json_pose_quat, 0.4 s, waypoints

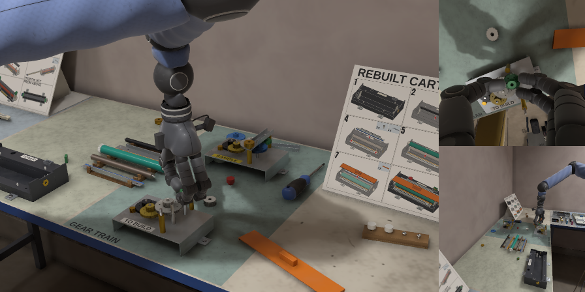R 617 -270 81, 1 0 -100, -11 -99 0, 19, tips 0 -23 159, 15 20 160, -15 18 160. Base. Camera 30 -1209 727, 53 73 -44, 80 -60 -4
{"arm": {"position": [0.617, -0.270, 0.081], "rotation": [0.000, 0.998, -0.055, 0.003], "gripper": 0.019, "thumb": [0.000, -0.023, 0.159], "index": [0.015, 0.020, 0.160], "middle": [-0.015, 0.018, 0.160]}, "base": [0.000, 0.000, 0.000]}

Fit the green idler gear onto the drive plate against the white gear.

{"arm": {"position": [0.617, -0.270, 0.079], "gripper": 0.005, "thumb": [0.000, -0.014, 0.154], "index": [0.015, 0.011, 0.156], "middle": [-0.015, 0.013, 0.157]}}
